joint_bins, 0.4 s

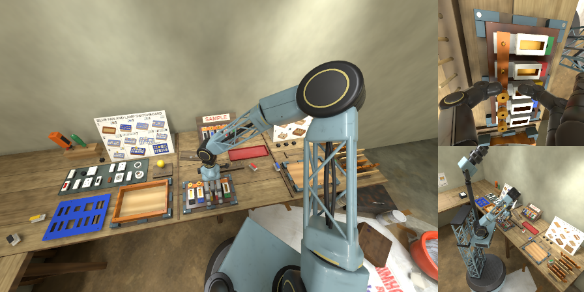R joints -28 48 48 119 -45 45 -121, 259 483 60, -12 -12 -98, -69 -71 17, 28, tips 0 -28 159, 30 125 157, 0 23 160, -30 125 157. Torso joints 539. Base. Head 35 52. Camera 1 251 863, 50 35 -79, 58 -82 0

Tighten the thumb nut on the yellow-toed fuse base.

117 136 127 111 130 135 129 42 128 128 128 128 128 128 128 128 128 128 128 128 128 128 128 128 128 128
